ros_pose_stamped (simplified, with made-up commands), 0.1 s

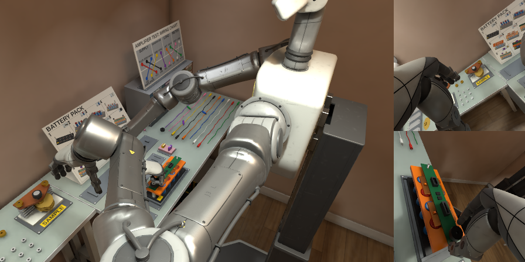R 460 93 100, -1 0 -100, -74 -67 0, 22, tips 14 24 134, 16 78 136, 7 47 80, -11 44 71. L 464 402 423, 0 0 -100, -100 0 0, 104, tips 9 10 133, 25 -112 135, 7 -113 135, -11 -113 131. Base. Camera -19 739 1013, 33 -71 -62, -89 -46 5
right_pose: {position: {x: 0.4602, y: 0.0928, z: 0.1002}, orientation: {x: 0.915, y: -0.404, z: -0.004, w: 0.000}}
right_gripper: {position: 0.0224}
right_thumb: {thumb_x: 0.0141, thumb_y: 0.0236, thumb_z: 0.1342}
right_index: {index_x: 0.0162, index_y: 0.0779, index_z: 0.1356}
right_middle: {middle_x: 0.0066, middle_y: 0.0466, middle_z: 0.0797}
right_ring: {ring_x: -0.0106, ring_y: 0.0438, ring_z: 0.0711}
left_pose: {position: {x: 0.4637, y: 0.4018, z: 0.4234}, orientation: {x: -0.707, y: 0.708, z: -0.001, w: 0.001}}
left_gripper: {position: 0.1037}
left_thumb: {thumb_x: 0.0088, thumb_y: 0.0099, thumb_z: 0.1331}
left_index: {index_x: 0.0249, index_y: -0.1125, index_z: 0.1348}
left_middle: {middle_x: 0.0065, middle_y: -0.1126, middle_z: 0.1353}
left_ring: {ring_x: -0.0114, ring_y: -0.1133, ring_z: 0.1313}
base: {forward: 0.0000, left: 0.0000, turn_left: 0.000}

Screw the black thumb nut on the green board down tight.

right_pose: {position: {x: 0.4602, y: 0.0936, z: 0.1000}, orientation: {x: 0.917, y: -0.400, z: -0.001, w: 0.001}}
right_index: {index_x: 0.0162, index_y: 0.0777, index_z: 0.1354}
right_middle: {middle_x: 0.0065, middle_y: 0.0468, middle_z: 0.0800}
right_ring: {ring_x: -0.0106, ring_y: 0.0438, ring_z: 0.0706}
left_pose: {position: {x: 0.4641, y: 0.4021, z: 0.4233}, orientation: {x: -0.707, y: 0.708, z: -0.001, w: 0.001}}
base: {forward: 0.0000, left: -0.0001, turn_left: 0.000}
